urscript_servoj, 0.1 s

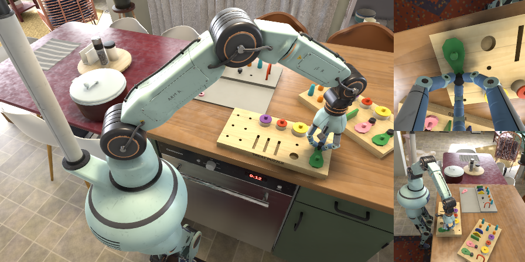R joints 55 45 77 2 56 -107, 340 -498 986, -2 -1 -100, 63 78 -2, 15, tips 0 -17 145, 13 7 145, -13 6 145. Torso joints 322. Base. Camera -344 -430 1690, 59 35 -73, 45 -89 -6
servoj([0.9617, 0.7786, 1.3430, 0.0393, 0.9852, -1.8727])
rq_move(229)
set_thumb([0.000, -0.017, 0.145])
set_index([0.013, 0.007, 0.145])
set_middle([-0.013, 0.006, 0.145])
set_torso([0.322])
set_base([0.000, 0.000, 0.0000])

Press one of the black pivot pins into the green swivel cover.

servoj([0.9617, 0.7834, 1.3420, 0.0404, 0.9833, -1.8729])
rq_move(255)
set_thumb([0.000, 0.006, 0.131])
set_index([-0.015, -0.010, 0.122])
set_middle([0.017, -0.010, 0.122])
set_base([0.000, 0.000, 0.0001])
